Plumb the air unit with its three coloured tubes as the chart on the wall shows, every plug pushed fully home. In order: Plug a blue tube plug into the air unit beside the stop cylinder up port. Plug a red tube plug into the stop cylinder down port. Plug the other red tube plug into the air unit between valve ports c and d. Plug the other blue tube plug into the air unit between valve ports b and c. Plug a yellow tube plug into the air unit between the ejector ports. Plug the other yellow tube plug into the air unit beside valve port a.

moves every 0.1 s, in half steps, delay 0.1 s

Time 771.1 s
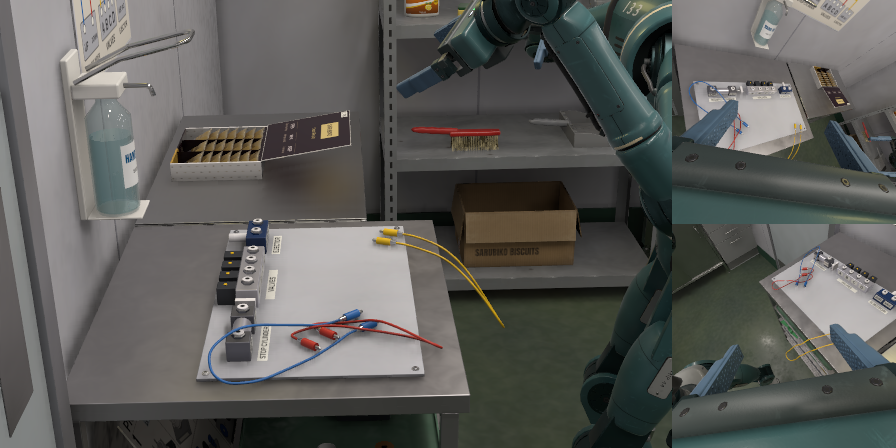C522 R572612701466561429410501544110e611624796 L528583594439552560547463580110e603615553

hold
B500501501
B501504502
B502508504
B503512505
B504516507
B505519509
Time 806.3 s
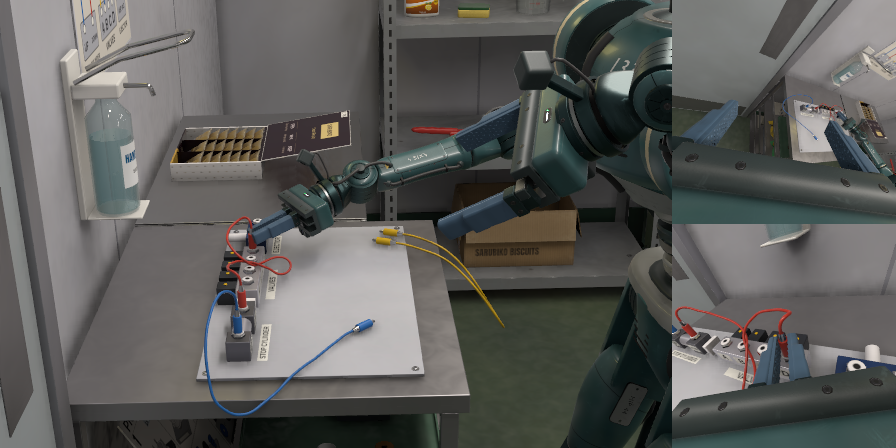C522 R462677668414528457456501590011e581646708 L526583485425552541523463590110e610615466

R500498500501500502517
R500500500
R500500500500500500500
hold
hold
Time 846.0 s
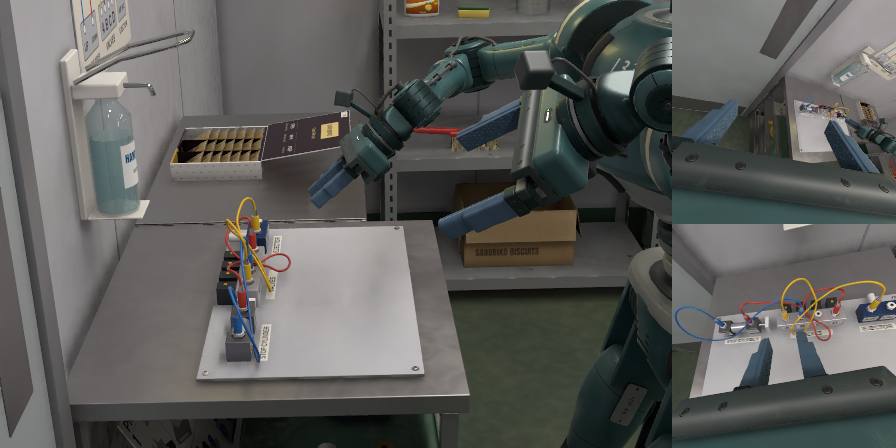C522 R489650642426567492489500599031e560616714 L526583485425552541523463590110e610615466

hold
hold
hold
hold
hold
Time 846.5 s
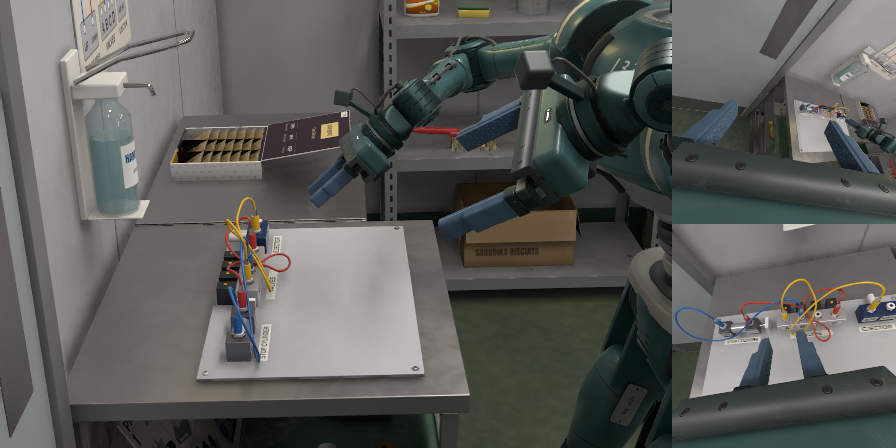C522 R489650642426567492489500599031e560616714 L526583485425552541523463590110e610615466

hold
hold
hold
hold
hold
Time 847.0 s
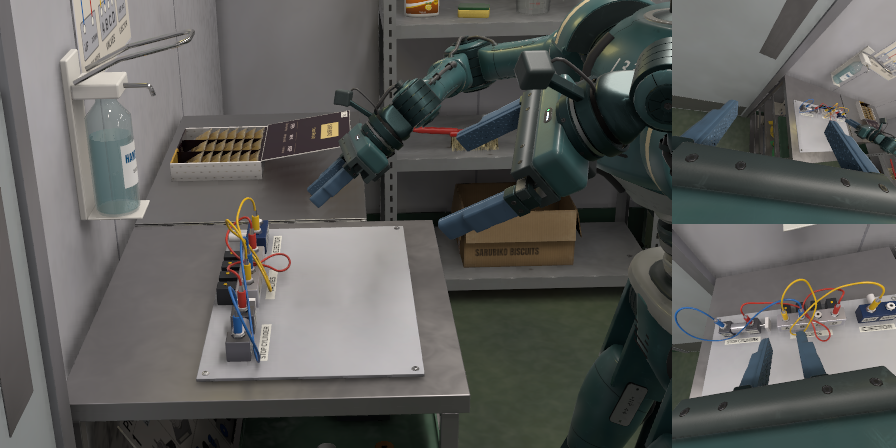C522 R489650642426567492489500599031e560616714 L526583485425552541523463590110e610615466

done
